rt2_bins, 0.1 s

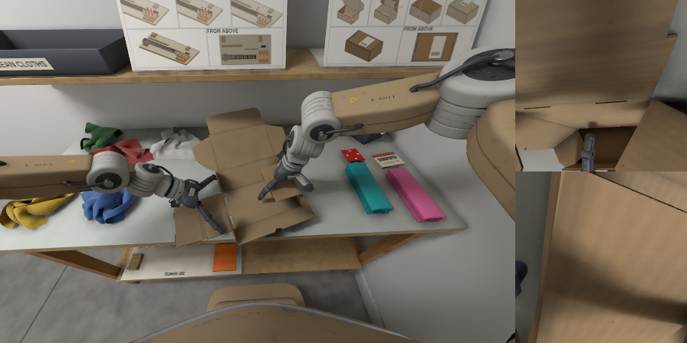R 448 -91 834, 19 15 -97, -55 83 2, 126, tips 0 -74 145, 0 75 145. L 410 98 807, 11 -70 -70, 99 15 0, 126, tips 0 101 126, 0 -102 129. Base. Head -3 49. Camera 106 -3 1310, 65 -3 -76, -5 -100 0

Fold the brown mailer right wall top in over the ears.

0 130 122 137 129 131 126 0 128 128 128 128 127 128 128 128 128 128 128 128 0 128 128 128 128 128 128 128 128 128 128 128
